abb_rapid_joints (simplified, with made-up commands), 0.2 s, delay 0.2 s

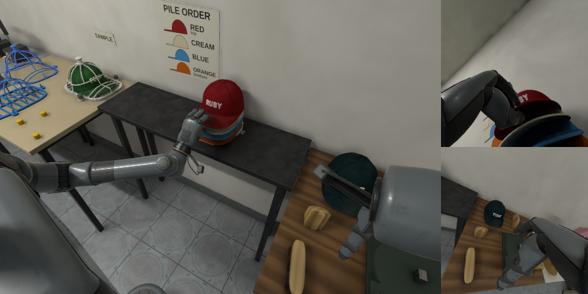R joints 51 132 -41 115 -70 58 -152, 455 -376 284, 0 1 -100, 97 -25 0, 96, tips 17 -13 122, 29 106 123, 6 107 125, -18 107 121. L joints 17 37 -38 111 97 58 -82, 656 168 137, 98 19 -9, -10 2 -99, 10, tips 17 -18 123, 23 -44 116, 6 -47 117, -13 -46 114. Torso joints 577. Base. Camera 156 -299 656, 55 45 -70, 64 -77 1
T_ROB_R: MoveAbsJ [51.2,132.1,-41.2,115.4,-69.7,58.4,-152.1], v10, fine, tool0;
T_ROB_R: g_MoveTo 96.0;
T_ROB_R: Set_thumb [16.9,-12.7,121.9];
T_ROB_R: Set_index [29.1,106.0,123.5];
T_ROB_R: Set_middle [5.6,107.0,124.6];
T_ROB_R: Set_ring [-18.0,106.8,121.1];
T_ROB_L: MoveAbsJ [17.3,36.7,-37.8,110.7,97.5,57.6,-81.9], v10, fine, tool0;
T_ROB_L: g_MoveTo 10.5;
T_ROB_L: Set_thumb [16.5,-18.3,123.3];
T_ROB_L: Set_index [23.4,-43.6,116.1];
T_ROB_L: Set_middle [5.6,-46.8,116.8];
T_ROB_L: Set_ring [-12.6,-45.8,113.6];
Set_torso [576.6];
Set_base [0.0,0.0,0.0];

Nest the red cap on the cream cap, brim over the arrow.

T_ROB_R: MoveAbsJ [51.3,132.2,-41.4,115.5,-69.6,58.3,-152.2], v10, fine, tool0;
T_ROB_L: MoveAbsJ [15.9,37.2,-37.8,112.8,97.3,58.0,-82.7], v50, fine, tool0;
T_ROB_L: g_MoveTo 6.5;
T_ROB_L: Set_thumb [17.1,-23.0,124.4];
T_ROB_L: Set_index [23.4,-45.9,118.4];
T_ROB_L: Set_middle [5.6,-46.5,116.6];
T_ROB_L: Set_ring [-12.6,-45.8,114.0];
Set_base [0.1,0.0,0.0];
